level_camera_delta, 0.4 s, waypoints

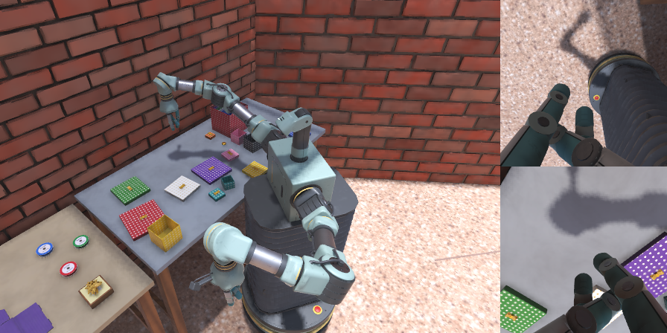R -409 914 1431, 4 100 -2, 88 -5 -47, 30, tips 0 34 130, 13 12 155, -15 8 155. L -65 856 468, 1 100 1, -87 0 50, 32, tips 0 -34 130, 16 -14 157, -15 -7 155. Base. Camera 1936, 0 64 77, 100 1 0

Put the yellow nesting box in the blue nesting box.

R507499508499500501500t500500500i500500500m500500500 L508494508499500501501t500500500i500500500m500500500 B518510510
